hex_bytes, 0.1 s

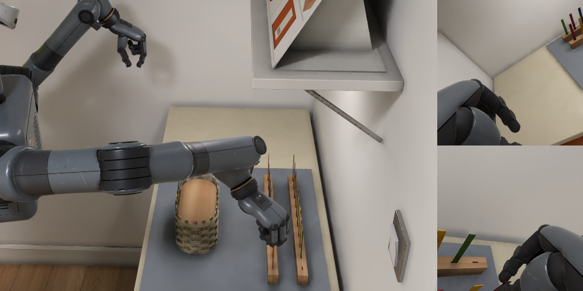R 131 1008 1161, 9 100 -1, 77 -7 -64, 0, tips 17 37 124, 24 55 125, 6 44 75, -13 40 67. L -250 854 1792, 0 100 0, -99 0 -17, 5, tips 17 -32 124, 25 -61 125, 6 -44 75, -13 -40 67. Base. Camera 1134, 0 54 84, 100 0 0

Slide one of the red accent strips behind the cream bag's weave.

800800800800800800FEF80081B804800800800800800800800800800800800800800800800F47800800800800800800800800800800800800800800800
